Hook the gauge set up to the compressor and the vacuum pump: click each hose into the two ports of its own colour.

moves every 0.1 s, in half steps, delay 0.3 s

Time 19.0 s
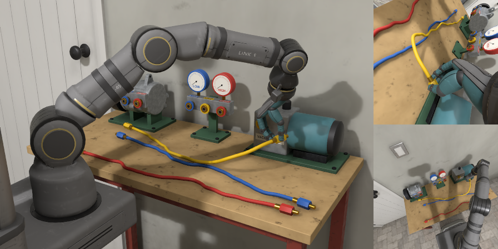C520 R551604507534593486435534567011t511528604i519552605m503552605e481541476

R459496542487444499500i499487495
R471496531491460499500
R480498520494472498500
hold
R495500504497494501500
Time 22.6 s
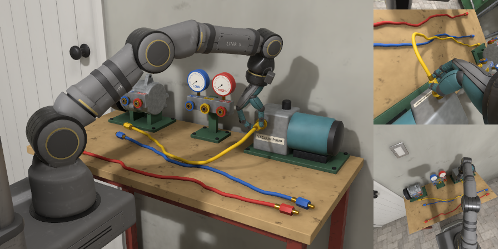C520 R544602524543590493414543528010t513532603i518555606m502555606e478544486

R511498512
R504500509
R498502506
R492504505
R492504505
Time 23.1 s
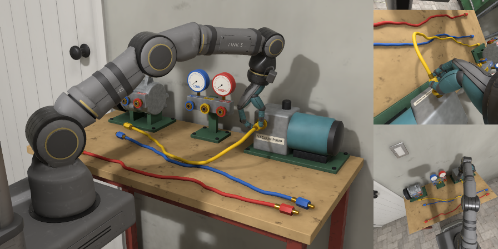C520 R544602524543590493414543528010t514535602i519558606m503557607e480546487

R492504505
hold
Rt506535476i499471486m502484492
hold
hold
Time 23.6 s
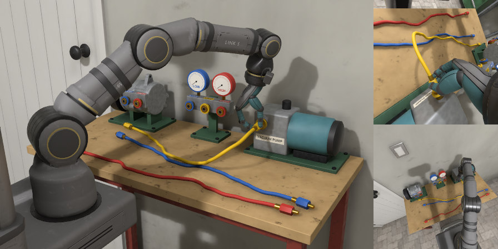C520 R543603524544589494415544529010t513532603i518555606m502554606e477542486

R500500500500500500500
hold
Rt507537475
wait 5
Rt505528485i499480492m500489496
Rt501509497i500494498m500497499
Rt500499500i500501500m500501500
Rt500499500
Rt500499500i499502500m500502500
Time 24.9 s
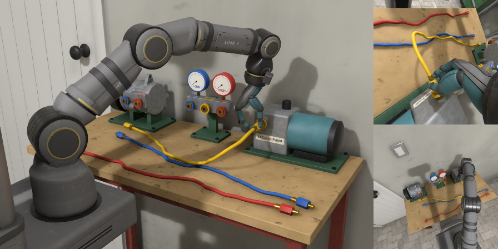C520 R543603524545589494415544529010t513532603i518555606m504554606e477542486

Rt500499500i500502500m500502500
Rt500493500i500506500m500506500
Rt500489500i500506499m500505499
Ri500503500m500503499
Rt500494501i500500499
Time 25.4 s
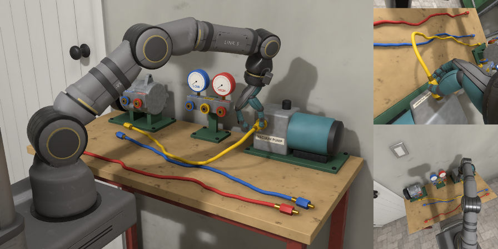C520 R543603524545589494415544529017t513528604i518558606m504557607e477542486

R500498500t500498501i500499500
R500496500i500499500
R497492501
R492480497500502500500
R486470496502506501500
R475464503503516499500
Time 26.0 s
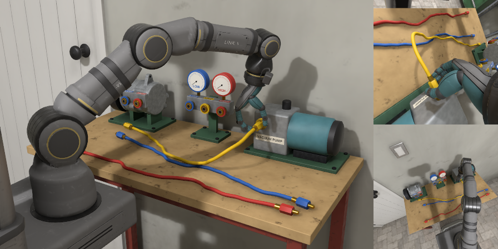C520 R543603524545589494415544529031t512518605i518561605m504561606e477541486

R463466514504528500500
R446476532506544502500
R435488546508558503500
R426498557510566504500
R422502562511570502500
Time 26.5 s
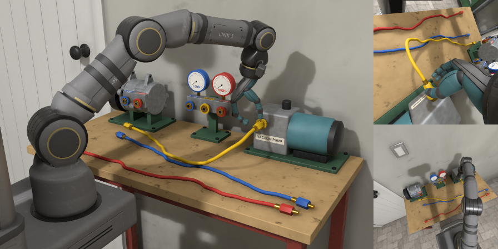C520 R539597525544589491418544537031t512518605i518561605m504561606e473536484

R421506561512572503500
R420508558512572503500
R419510555515572502500
R419512555515572502500
R422512552517570504500
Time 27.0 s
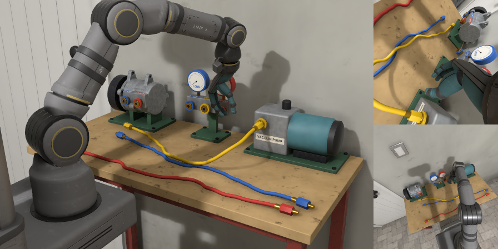C520 R523596536535591478445539574031t512518605i518561605m504561606e461527484

R424514549516568505500
R428514546516564505500
R431516544517562506500
R436518540518558505500
R440520535518554505500
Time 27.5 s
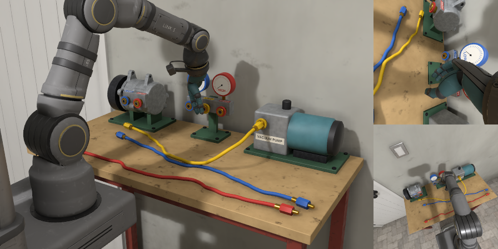C520 R504599547520594473492529595031t512518605i518561605m504561606e449522482

R443520533517552506500
R448520529517548506500
R452520526517546506500
R455520526519544507500
R456522524519542507500
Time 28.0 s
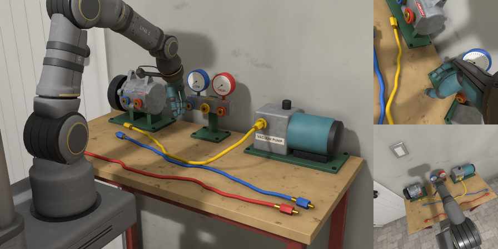C520 R489603556505598480533517593031t512518605i518561605m504561606e441520481

R460524522519540507500
R462526518519538507500
R465526518519538507500
R466530516519538507500
R468530517519536507500
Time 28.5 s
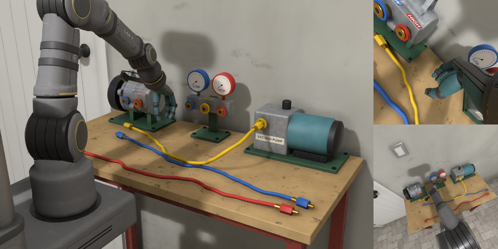C520 R478609563495600495563507577031t512518605i518561605m504561606e435520483

R469528516519534507500
R474524514517530506500
R482520510513522506500
R488512507510514504500
R496506502505508503500
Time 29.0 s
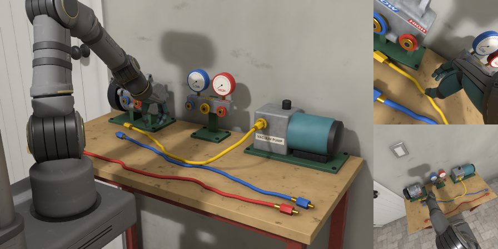C520 R470615567491599511582501558031t512518605i518561605m504561606e426522488

hold
hold
hold
hold
hold
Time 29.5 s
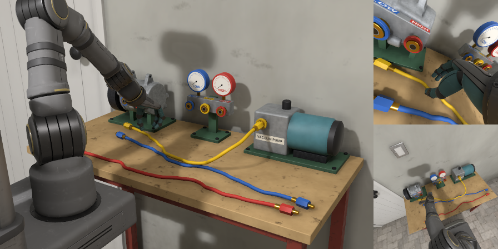C520 R468617568489598518586500550031t512518605i518561605m504561606e423523490

R503500499
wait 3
R501504498
R501510498
R503520499
R503528499
R499532497
R496528495
R487520494
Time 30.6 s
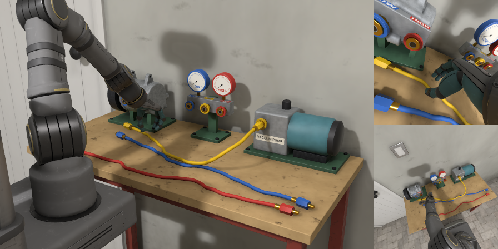C520 R468619568489598518586500550031t512518605i518561605m504561606e423523491

R480510494
R469504492501498498500
R465500492
R465498492
R469496492
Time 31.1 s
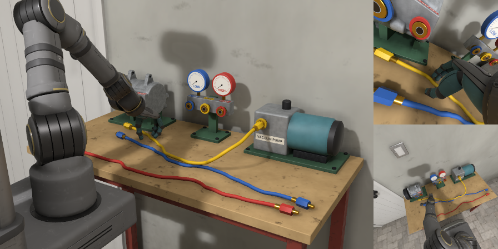C520 R466624567489598518586500550031t512518605i518561605m504561606e419526494

R479486496
R484476499
R485468509503496499500
R477468521504492498500
R466474535507486493500
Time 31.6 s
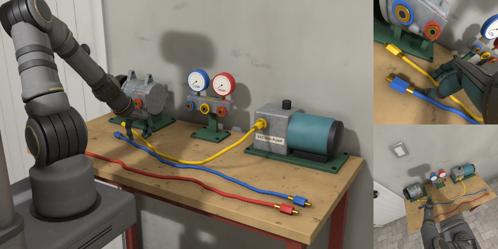C520 R459624566490598518586499551031t512518605i518561605m504561605e413526491

R456482546508482491500
R453488548509480489500
R456492546508482491500
R466496535505486492500
R478498524503490495500
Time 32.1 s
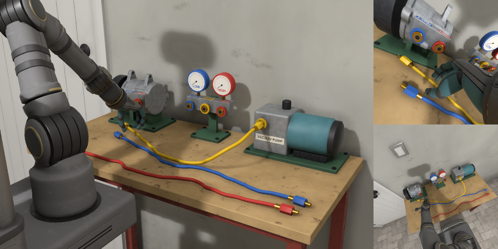C520 R452618572492597521581494558031t512518605i518561605m504561605e409526489

R490498512
hold
hold
R503500499
hold
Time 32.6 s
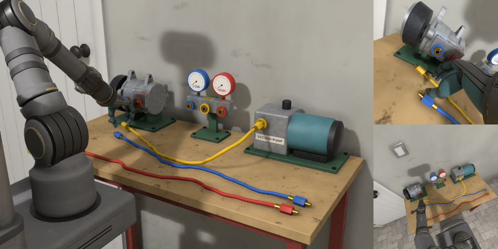C520 R445617578495597524575488565031t512518605i518561605m504561605e406528490

R503500499502502501500
R504500498505506503500
R507502497510510504500
R509502496518522509500
R513504494527532513500
R517504492536544518500
R520504491540548519500
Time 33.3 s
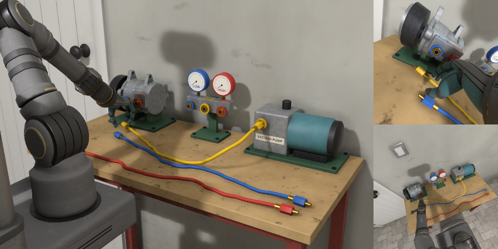C520 R446617578494596528578487561031t512518605i518561605m504561605e404529490

R520506494540548519500
R521508501537544517500
R518512509527532513500
R515518517518522509500
R508522521
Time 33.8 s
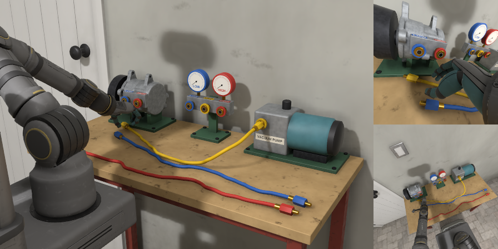C520 R450618578497582557596487525031t512518605i518561605m504561605e387542490

R502522527
R494522527
R491518525
R490514520
R491510513
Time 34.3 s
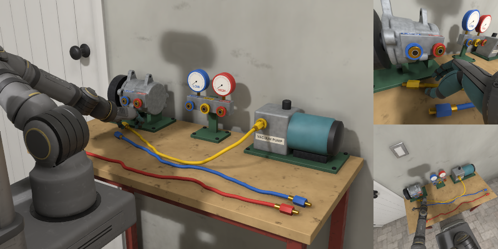C520 R451622582499578563598489514031t512518605i518561605m504561605e385548494

R491506506
R490502501
R484500492
R478500486m499499500
R472500480m499498500
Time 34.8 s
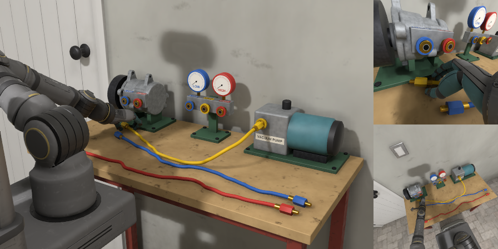C520 R449624586499578563598489514031t512518605i518561605m504562605e384552497

R472500477
R474502478
R479500482m500498499
R485496486
R493488488m500498499
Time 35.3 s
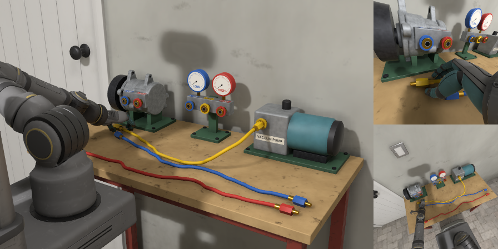C520 R443624582499577563598489515031t512518605i518561605m503561606e380553491

R500478493494498498500
R502470497485496498500
R504468505469490492500m500500501
R506470513458486487500m500501501
R504476519450482485500
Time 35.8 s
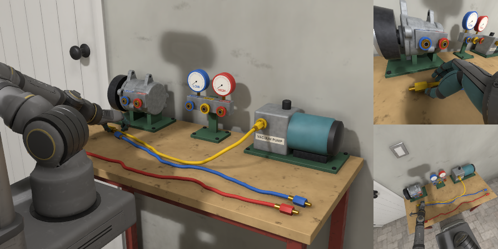C520 R441621580499580560598489516030t512518605i518561605m503560605e380549487

R502482523452482486500
R501488517462486490500
R501492513474490493500
R501496506485494498500
hold
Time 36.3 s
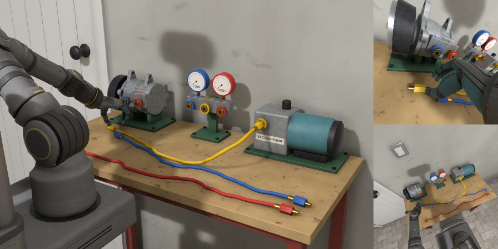C520 R441617582502594534594487530030t512518605i518561605m503560606e389540491

hold
hold
R502502501500494500500
R499502502500486500500
R498506503500472500500
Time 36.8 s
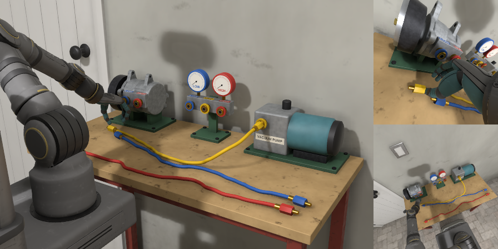C520 R441617583503597525593488535030t512518605i518561605m503560606e394538494

R495510504500462500500
R495518504500456500500
R494524506500460500500
R496528502502470501500
R497528501502482501500
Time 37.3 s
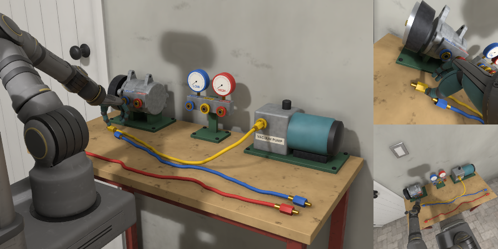C520 R440619584499597525584488553030t512518605i518561605m503560606e397535493

R500522500
R503516499
hold
hold
hold
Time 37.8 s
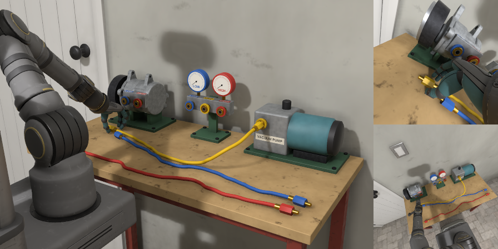C520 R439624584495597525575487565030t512518605i518561605m503560606e399535495

Rt500503500i500497500m500496500
Rt500506500i500494500m500494500
hold
R502502501t500506500i500494500m500494500
Rt499505500i500494500m500494500
Rt499505500i500494500m500494500
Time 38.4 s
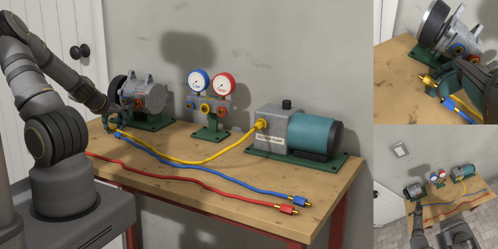C520 R439624584495597525575488565024t513520605i518557606m503556606e399536496

Rt500506500i500494500m500494500
Rt500501499i500499499m500494499
Rt501518494i499489496m500494497
Rt503533484i498479490m501490494
Rt506543473i498472484m501486491
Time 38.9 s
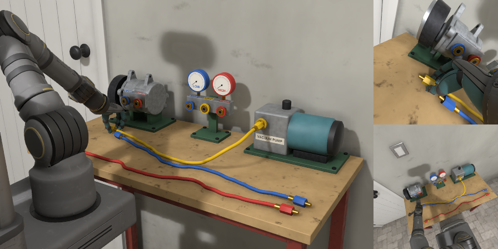C520 R439624584495597525575488565013t513524605i518551606m503549606e399536496

Rt505537480i498476488m501488493
Rt504531486i496480491m501490495
Rt504531485m501489494
Ri499478490
hold
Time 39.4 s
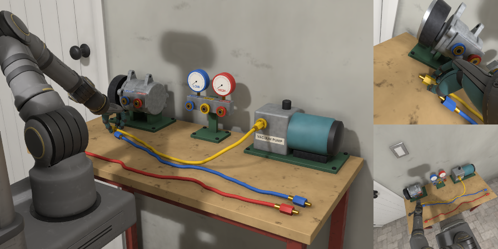C520 R439625584495597525575487565010t512527604i518550605m503548605e399536496

hold
hold
R501492498t504529487i498480491m501490495
R503482495t504527488i498481492m501491495
R506458490497504501500t503526489i497482493m501491496
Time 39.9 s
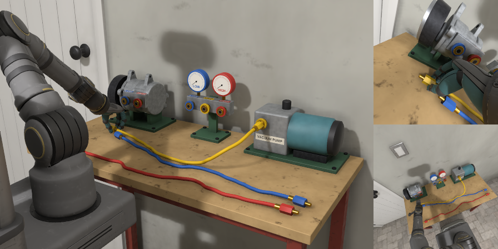C520 R439625584495597525575487564010t512527604i518550605m503548605e399536496

R514432483496508502500i494484493
R524404473496514507500t504526490i494485494
R537386464494522510500t504528488i499481492m500489495
R549380457491530513500t504531486i500479490e569440433
R557380451490536515500t504533484i501477489m500488494
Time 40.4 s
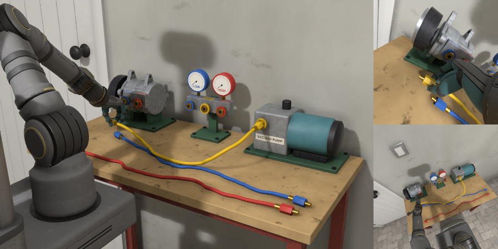C520 R440614581494597524578490561011t512526604i516550606m504548606e403529490

R567392448490542515500
R578408445489548517500
R589434443493554519500t502532485m500489495
R600456440495560518500
R608476436496566517500
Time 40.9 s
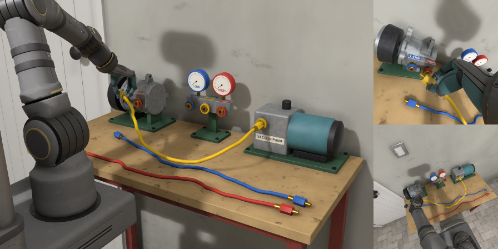C520 R453590571489597520593503538010t514526605i517550606m504547605e418519477

R612488436496568517500
R611498438498568518500
R608504443498564518500
R600518455500558514500
R591534468499552509500
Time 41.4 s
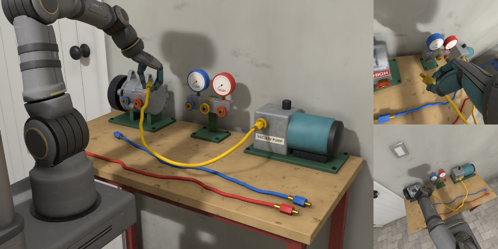C520 R473584559486596523599516495010t514526605i516550606m503547606e422518476

R581552485498546506500
R571564496500542504500
R563568502501536503500
R554562504502530501500
R541548503502520501500
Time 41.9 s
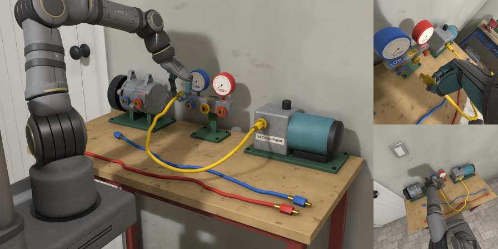C520 R495592552488595528585525453010t514526605i516550606m503547606e423525494

R528530501500514500500
R514514500
Rt500526490i500482493m501491495
Rt500524491i500484494m501492496
R501500498
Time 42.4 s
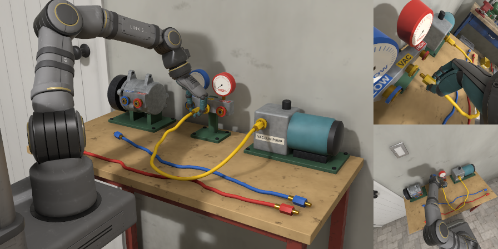C520 R504602552492595530576525440010t513526605i516550606m503547606e427531504

Rm502492495
R501500498502500501500
hold
hold
hold
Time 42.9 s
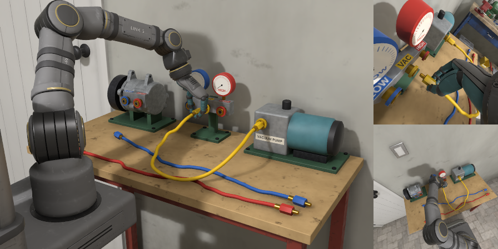C520 R504602552493595531576525440011t513526605i516550606m504548606e427532504

hold
R502498501
R503500502
R504502505
R507502507
R508502510
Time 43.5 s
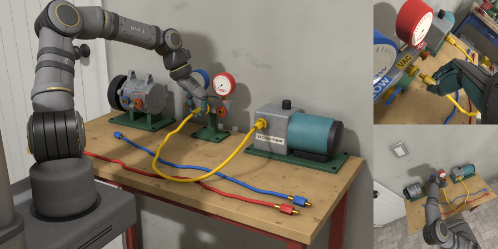C520 R504602553492595531575526440011t512526605i517550606m504548606e427531503

R508500510
R507500512497498501500
R508498510495498504500
R510496511492496505500t502525491
R511494509491496506500t503526489i500483493
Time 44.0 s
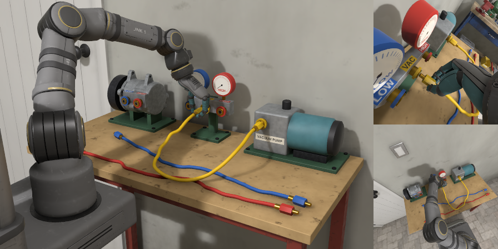C520 R505602555492595531576526440011t512526605i517550606m504548606e428533505

R508496510492496505500t504528488i500481492m500489495
R506496509494496506500t504531486i500479491m500488494
Rt505532485i500478490
Rm500487493
hold
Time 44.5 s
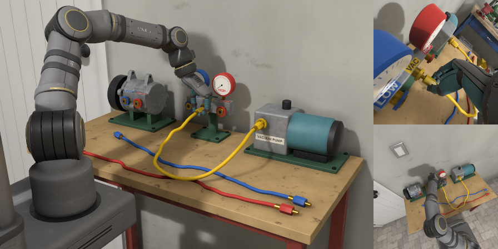C520 R506602556488596525576525440011t512527605i517551606m504549606e431535508

hold
hold
hold
hold
R503498507t507540476i500472485m502484491
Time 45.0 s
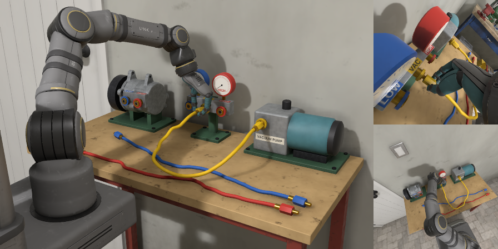C520 R506602556487596524576525440010t512527605i516551606m502548606e432536508

R504498512t507542474i500470484m502483490
R505496518i500470483
R505494522i499469482
R505494525
R505494529t507541474i499469483m500484491
R506494532
R505494537504498498500
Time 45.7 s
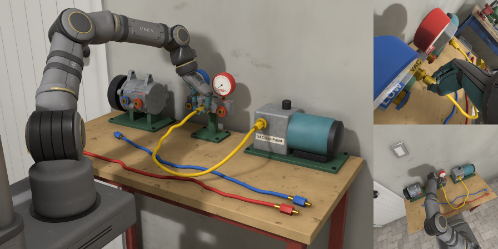C520 R506602557487596523576525440009t512528604i517551606m504549606e433537509

R506492532
R503490528
R504492519
R504494512
R506496506
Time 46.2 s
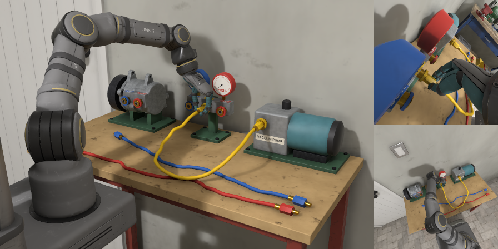C520 R507602558487597522575525438010t512530604i517553607m506553607e434539511

R506498502
R506498499
R506498499
hold
hold
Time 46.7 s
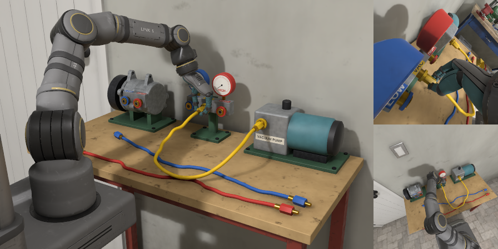C520 R507602558487596523575525439010t513529604i518553607m507552607e433537510

hold
hold
R503500499500500500500
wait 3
R503500499
hold
hold
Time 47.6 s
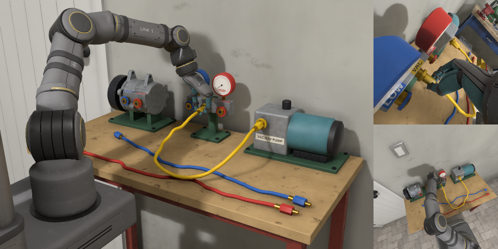C520 R506602557487596524576525440010t514529604i518552607m507550606e433537509

hold
Rt502531484i498477489m497487493
Rt500510497i499493498m499496499
Rt500499500i500501500m501501500
Rt501499500i499502500
Rt500499500i500502500m501502500
Rt500499500i500502500m501502500
Rt500496499i499506499m500506499
Rt499490499i499508499m499511498
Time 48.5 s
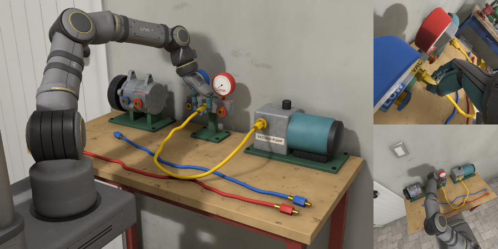C520 R507602557487596524576525440016t514525605i518554607m507553607e433537509

Rt499492500i499506499m499509499
Rt499495500i500503499m497504499
Rt499499500m498500500
R503494499i500499500m498499500
R503488499m499499500
R500478496501498498500t500501500
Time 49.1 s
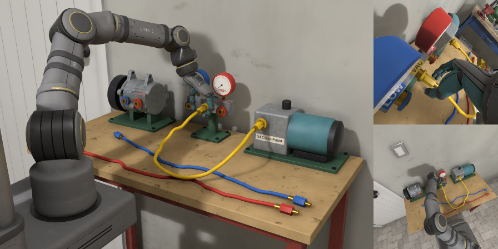C520 R507602557487596524576525440032t513517604i518561606m506562605e433537509

R492468490501496498500
R474458488501488498500
R456456491502476497500
R432466499503462492500
R415484507503448488500
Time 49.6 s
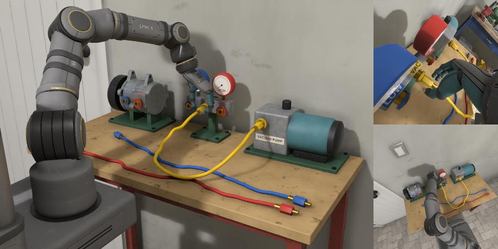C520 R506598556487596524577525441030t513518604i518561606m504561605e431534506

R399508516504440486500
R392528524505436482500
R389544529506434480500
R388552530507434478500
R388556530508436477500
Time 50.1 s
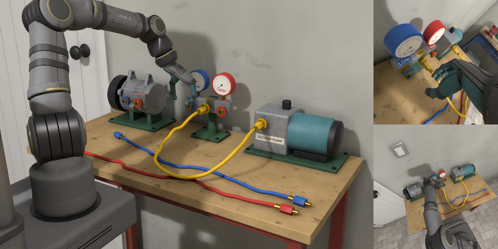C520 R491593557487597522592520467030t513518604i518561606m504561605e423525494

R388560530509438475500
R393560529508440477500
R402558527507442478500
R417552523506450483500
R433544516504460486500
